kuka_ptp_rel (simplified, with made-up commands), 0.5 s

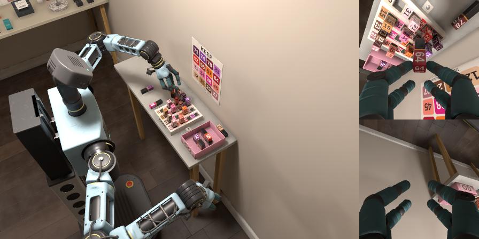R joints 88 114 -76 122 107 -74 -110, 374 -432 186, 41 22 -88, -48 88 0, 27, tips 19 -22 131, 19 21 131, -19 21 131, -19 -21 131. L joints 87 58 -75 117 86 -73 -73, 496 139 182, 36 -33 -87, 68 74 0, 18, tips 19 18 131, 19 -16 131, -19 -14 131, -19 16 131. Torso joints 586. Base. Camera 123 -836 1228, 23 58 -78, 91 -42 -4

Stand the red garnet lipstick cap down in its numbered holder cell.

R: PTP_REL {A1 0.07, A2 0.05, A3 0.15, A4 0.05, A5 0.07, A6 -0.17, A7 0.05}
R: GRIP(26.9)
L: PTP_REL {A1 -0.94, A2 -18.71, A3 -0.06, A4 -21.58, A5 12.05, A6 -1.27, A7 -35.28}
L: GRIP(14.9)
SET_torso({t1 -0.8})
